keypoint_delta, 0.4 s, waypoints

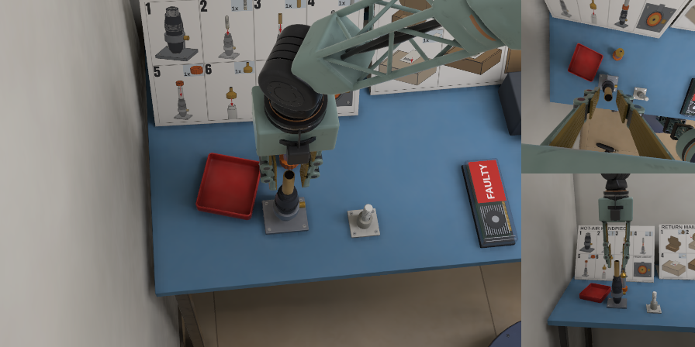R 56 1165 530, 0 100 0, 99 0 10, 44. Camera 1362, 1 91 42, 100 -1 0

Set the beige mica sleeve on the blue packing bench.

R500510500500500500500500500
